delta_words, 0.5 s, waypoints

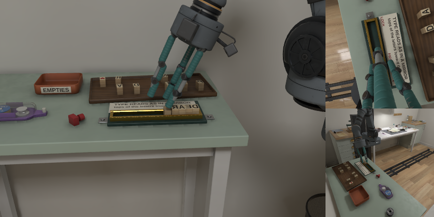R 6 283 657, -41 91 -5, -56 -20 81, 41. Camera 342, 1 43 90, 100 -2 0

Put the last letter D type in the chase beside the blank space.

R left 54 up 9 away 96 ccw 5 tipright 1
